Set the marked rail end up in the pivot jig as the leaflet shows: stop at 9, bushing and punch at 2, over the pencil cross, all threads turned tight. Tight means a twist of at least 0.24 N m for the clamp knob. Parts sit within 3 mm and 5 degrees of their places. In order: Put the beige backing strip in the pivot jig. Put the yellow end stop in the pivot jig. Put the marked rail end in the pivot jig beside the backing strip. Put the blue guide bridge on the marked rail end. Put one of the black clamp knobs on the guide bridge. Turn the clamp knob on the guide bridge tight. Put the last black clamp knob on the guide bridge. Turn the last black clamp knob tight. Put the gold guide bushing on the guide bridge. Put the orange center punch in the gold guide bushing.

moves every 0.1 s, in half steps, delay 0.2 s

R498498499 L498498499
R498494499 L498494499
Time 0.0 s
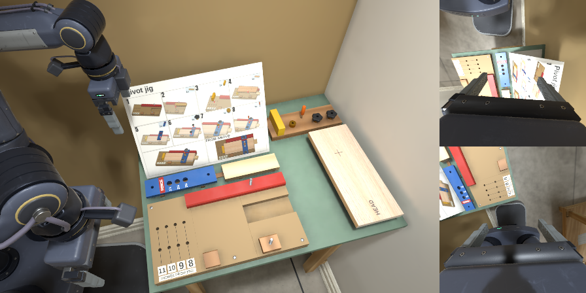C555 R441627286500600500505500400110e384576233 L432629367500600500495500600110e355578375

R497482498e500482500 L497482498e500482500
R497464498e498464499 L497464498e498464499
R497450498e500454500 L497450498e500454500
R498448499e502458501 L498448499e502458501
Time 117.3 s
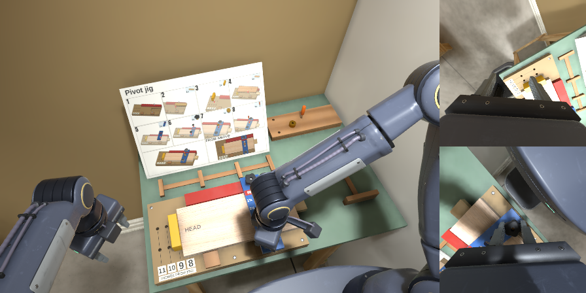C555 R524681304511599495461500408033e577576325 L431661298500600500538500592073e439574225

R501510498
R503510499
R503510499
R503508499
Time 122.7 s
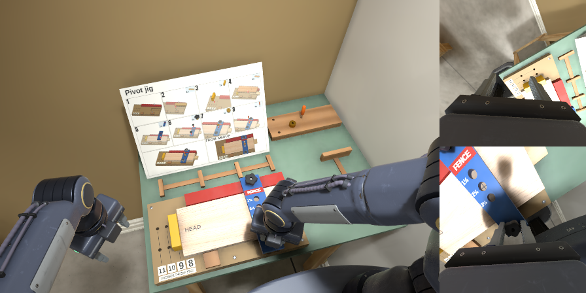C555 R523685305500600501595500470033e556560279 L431661298500600500538500592073e439574225

R502500492497622501500
R502500492500620500500
R501500494500618500500
R501500494499614502511
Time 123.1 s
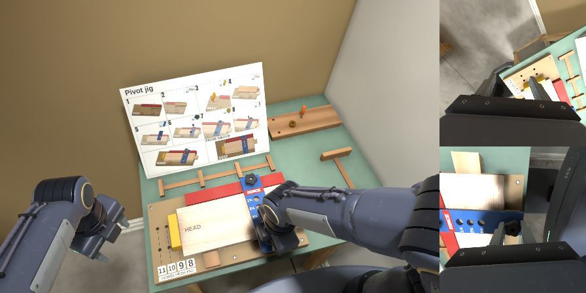C555 R524685305500600500535500406033e550562268 L431661298500600500538500592073e439574225

R500500496499574502500
hold
R502500497500504500500
hold
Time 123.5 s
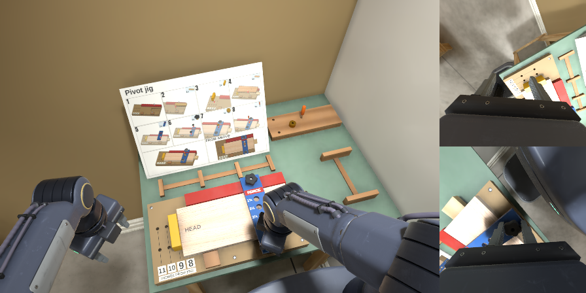C555 R524685304500600500462500407035e545566259 L431661298500600500538500592073e439574225

hold
hold
R503498499500448500500
R503498499500400500500
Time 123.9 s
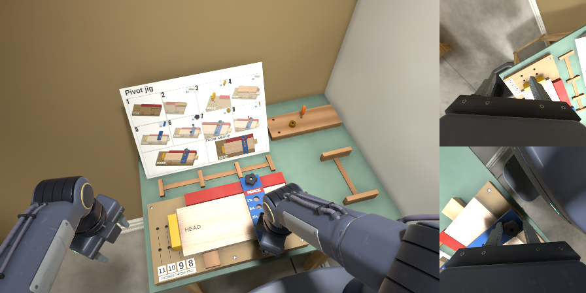C555 R524685304500600500461500408044e544566259 L431661298500600500538500592073e439574225

R502500501500380500500
R501500498500378500500
R501498498500378500500
R503498499500378500500
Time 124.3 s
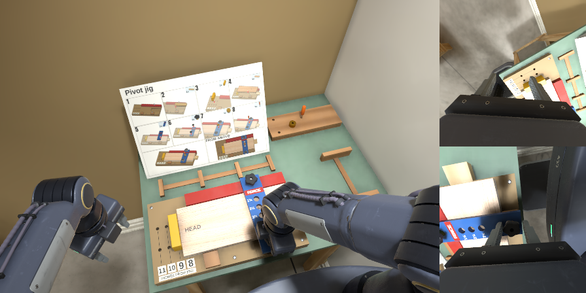C555 R524686304500600500528500404044e549563266 L431661298500600500538500592073e439574225

R503498499500380500500
R501498498499380502500
R501500498500378500500
R503500499500380500500
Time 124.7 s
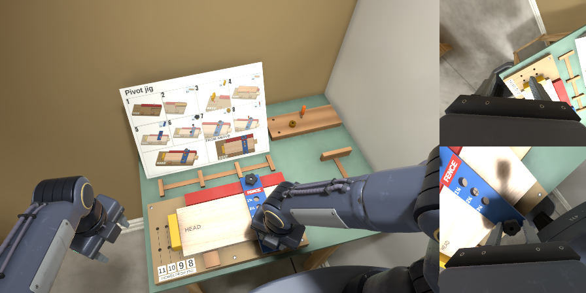C555 R524685304500600500588500452044e555560276 L431661298500600500538500592073e439574225

R503498499500380500500
R503498499500378500500
R503500499500378500500
R501500498500382500500
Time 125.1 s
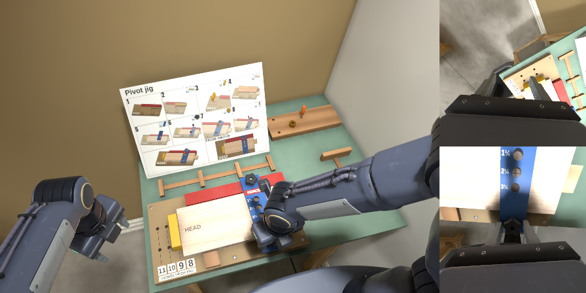C555 R524685304500600500587500550044e561560287 L431661298500600500538500592073e439574225

R501498498500380500500
R504498498500378500500
R504500498500380500500
R504500498500380500500
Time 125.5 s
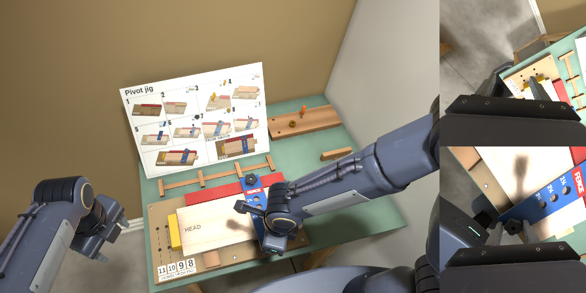C555 R523685304500600500516500599044e566561296 L431661298500600500538500592073e439574225

R501500498500378500500
R503500499500380500500
R503500499500378500500
R503498499500378500500e519516535
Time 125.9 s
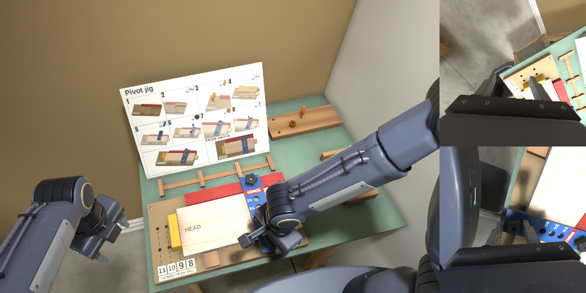C555 R524685304500600500442500581044e570564305 L431661298500600500538500592073e439574225

R501498498500378500500
R501500498500378500500
R503500499499382502500
R503498499499378502500
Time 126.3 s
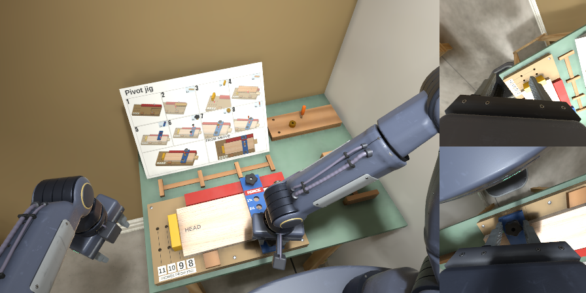C555 R524685304501600500400501494044e574568313 L431661298500600500538500592073e439574225

R504500498500380500500
R502500497502388501460
R501500498500426500460
R503498499500474500460
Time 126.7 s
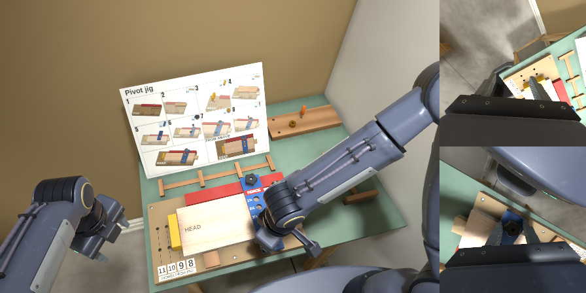C555 R524685304500600500443500418044e578573322 L431661298500600500538500592073e439574225

hold
hold
R502500497500502500467
hold
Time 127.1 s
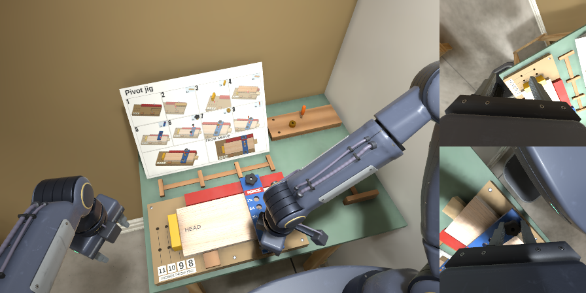C555 R524685304500600500461500408033e579575324 L431661298500600500538500592073e439574225

hold
R502500497500550500500
R502500497499600502500
R502500497500622500500
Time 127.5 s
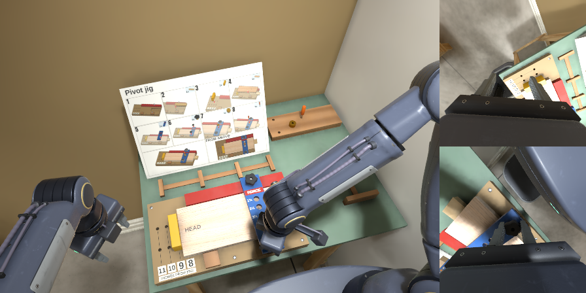C555 R524685304500600500458500409033e579575324 L431661298500600500538500592073e439574225

R504500498500622500500
R504500498500622500500
R504500498500620500500
R505500499500620500500
